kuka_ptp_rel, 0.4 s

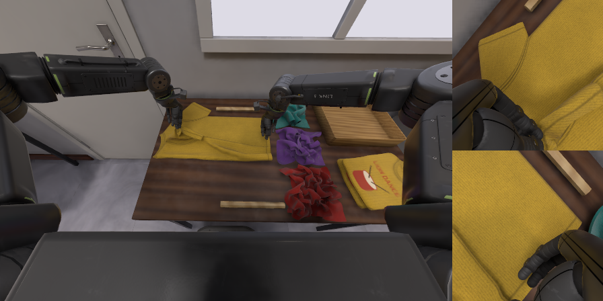R joints 99 37 -119 95 -89 64 -125, 497 -158 826, -54 -2 -84, 84 2 -54, 22, tips 12 22 104, 18 57 105, 3 57 105, -10 57 102, -24 58 92. L joints 106 40 -120 96 95 -64 46, 513 187 868, -49 6 -87, -86 10 49, 0, tips 13 -34 105, 18 -43 106, 3 -43 107, -11 -46 102, -23 -46 91. Torso joints 655. Base. Head 0 58. Camera 123 0 1311, 53 0 -85, 0 -100 0

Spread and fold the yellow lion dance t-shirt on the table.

R: PTP_REL {A1 -0.03, A2 -0.02, A3 0.01, A4 -0.07, A5 0.03, A6 0.00, A7 -0.05}
L: PTP_REL {A1 2.95, A2 5.33, A3 -0.55, A4 11.71, A5 -4.77, A6 -0.46, A7 7.37}
L: GRIP(0.4)
L: SET_thumb({thumb_x 3.7, thumb_y -25.9, thumb_z -14.0})
L: SET_index({index_x -1.6, index_y 13.6, index_z -6.7})
L: SET_middle({middle_x 0.5, middle_y 6.0, middle_z -4.9})
L: SET_ring({ring_x -0.1, ring_y 5.9, ring_z 0.1})
L: SET_little({little_x -0.2, little_y 4.7, little_z 0.1})
